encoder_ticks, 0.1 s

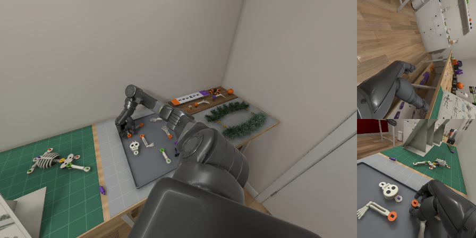R joints 39 50 -14 60 90 -101 -58, 432 -427 25, -31 20 -93, 53 85 0, 17, tips 15 25 125, 15 69 126, 6 44 74, -10 40 66, -21 39 59. L joints -19 33 38 111 21 -44 137, 403 608 103, 100 0 -6, 3 -82 57, 96, tips 15 12 123, 21 -106 124, 4 -106 125, -13 -107 122, -28 -104 102. Torso joints 318. Base. Head -69 41. Camera 31 -79 555, 25 -70 -66, -93 -36 2
2487,2613,1893,2725,3075,894,1384,17,15,25,125,15,69,126,6,44,74,-10,40,66,-21,39,59,1835,2423,2481,3307,2284,1551,3609,96,15,12,123,21,-106,124,4,-106,125,-13,-107,122,-28,-104,102,318,0,0,2048,1261,2516

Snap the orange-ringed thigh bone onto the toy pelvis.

2485,2609,1892,2718,3073,898,1376,9,15,30,125,15,64,126,6,44,74,-10,40,66,-21,39,60,1835,2423,2481,3307,2283,1551,3609,96,15,12,123,21,-106,124,4,-106,125,-13,-107,122,-28,-104,102,318,0,0,2048,1261,2516
